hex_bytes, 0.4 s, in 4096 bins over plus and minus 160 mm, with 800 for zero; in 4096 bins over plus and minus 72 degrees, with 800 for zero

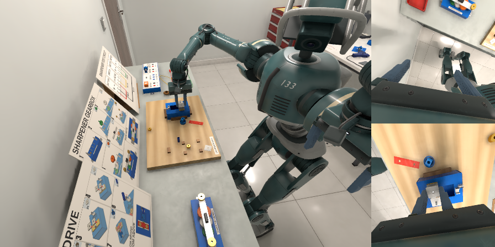R -52 608 833, 0 100 1, -99 0 -16, 29. L 300 372 266, 0 100 0, -29 0 96, 110. Base. Camera 706, -3 67 74, 100 5 0

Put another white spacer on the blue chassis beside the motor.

8087FF877800800800CA6800800800800800800000800800800
